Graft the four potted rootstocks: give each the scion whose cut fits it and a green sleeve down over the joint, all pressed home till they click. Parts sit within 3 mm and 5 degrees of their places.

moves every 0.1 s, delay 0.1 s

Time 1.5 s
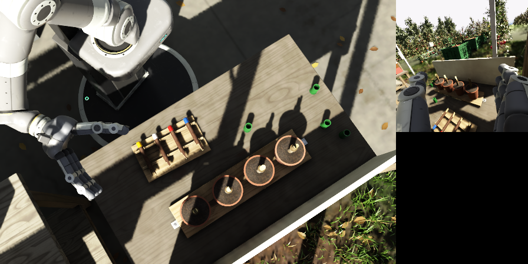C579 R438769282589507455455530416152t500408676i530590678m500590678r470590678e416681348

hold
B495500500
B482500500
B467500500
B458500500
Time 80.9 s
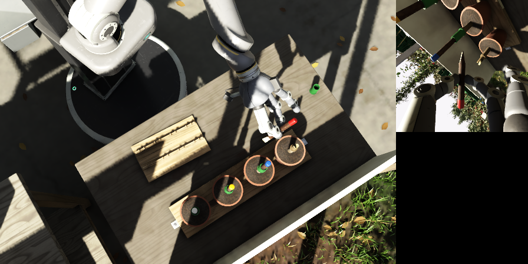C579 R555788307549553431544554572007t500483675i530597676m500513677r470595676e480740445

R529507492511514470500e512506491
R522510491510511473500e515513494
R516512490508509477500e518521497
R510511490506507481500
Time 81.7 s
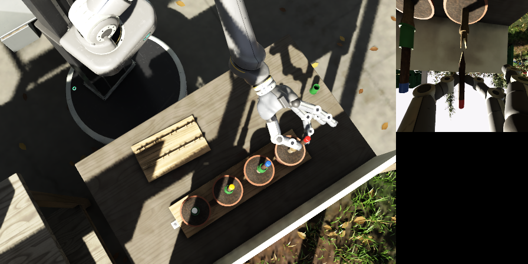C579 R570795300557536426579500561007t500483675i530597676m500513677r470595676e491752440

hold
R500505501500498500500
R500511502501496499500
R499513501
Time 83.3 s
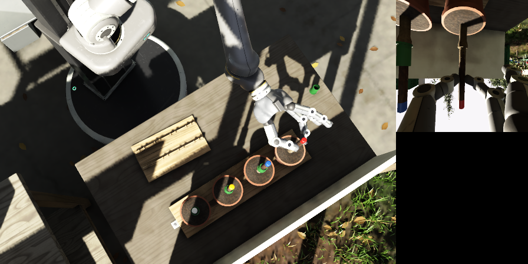C579 R570803300561535429577498564007t500483674i530597676m500514677r470595676e496762442

hold
R500504500
hold
Rt500524489i500499500m500463479
R500502501t500508497m500486495
R500500501t500499500i500501500m500501500
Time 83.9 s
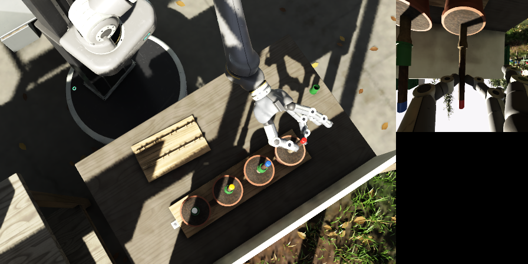C579 R570803300561535429577498564007t500483674i530597676m500514677r470595676e496762442

R499500501t500498500i500501500m500502500
R498499503499500501500t500498499m500503499
R495496507496497507500t500497499m500503499
R491494512493493515500t500486500i500513492m500514500r500514493
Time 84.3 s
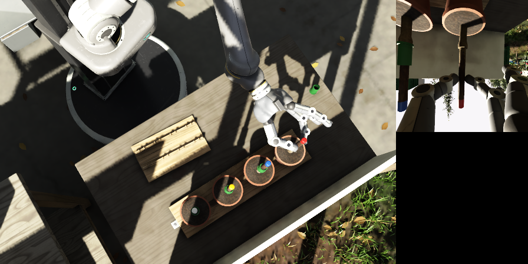C579 R569803301560536429577499564013t500480675i530597676m500516678r470595676e495761442

R491492516489489521500t500486501i500520487r500520489
R494492520486486526500t500490501i500520487r500522486e489497513
R499495522485484528500i500515489r500515489e491502513
R503497523485483528500i500509493r500511491e493505512
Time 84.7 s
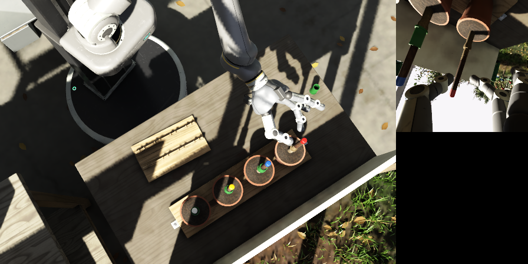C579 R566800307560541431564526572036t500469675i530611667m500528678r470610668e490758447

R508499524485482528500i500506495e495508511
R511502526485481528500r500504497e497510510
R514506527485480527500r500502498e499512508
R516509527486478526500i500501499e500513507
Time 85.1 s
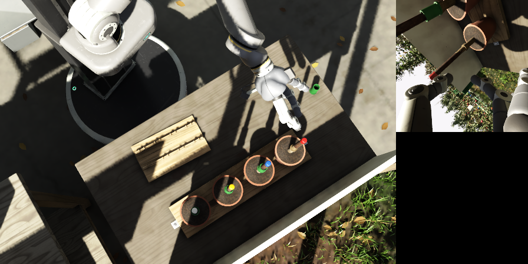C579 R569800319557553437517567572040t500467675i530624658m500530678r470624658e488762452

R518513526486478526500
R520515527487477525500
R521518527487476525500
R520520526487475524500
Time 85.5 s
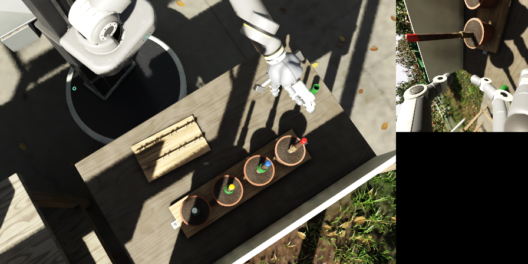C579 R576805330554561443471578556040t500467675i530625657m500530678r470624657e488768455

R520523526488474523500
R521525525488474522500
R520527524488473521500e507514497
R519527523489472521500e508513495
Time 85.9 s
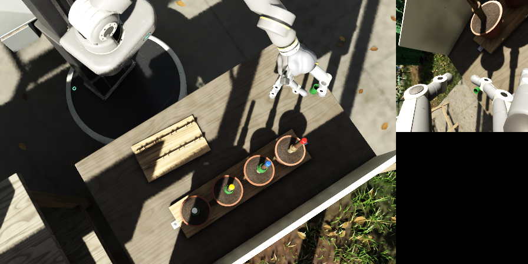C579 R586816343550572451424563515040t500467675i530625657m500530678r470624657e490772455

R518528520489471521500
R516528517490471520500
R514526515490470518500
R511524513491470517500
